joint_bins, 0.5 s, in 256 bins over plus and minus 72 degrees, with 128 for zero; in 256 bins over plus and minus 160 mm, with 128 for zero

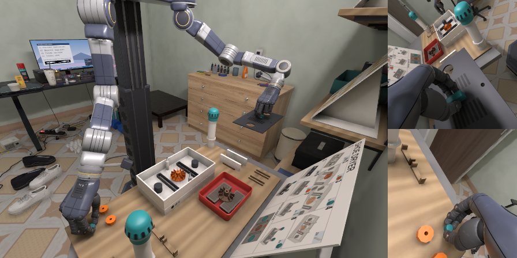R joints 44 13 -14 69 -19 -49 37, 443 -485 30, 0 0 -100, 53 -85 0, 7, tips 15 34 124, 25 56 126, 7 57 125, -10 40 61, -21 40 55. L joints 42 58 -62 41 86 -87 -100, 541 295 162, 0 0 -100, 0 100 0, 9, tips 15 -35 124, 24 -59 125, 6 -59 125, -10 -41 59, -20 -38 54. Torso joints 763. Base. Camera 864 -536 529, -59 65 -48, 73 69 4

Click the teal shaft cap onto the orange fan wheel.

134 119 125 162 168 112 57 0 128 128 128 128 128 128 128 128 128 128 129 126 127 128 126 128 128 128 128 128 128 128 0 128 128 128 128 128 128 128 128 128 128 128 128 128 128 128 128 128 128 128
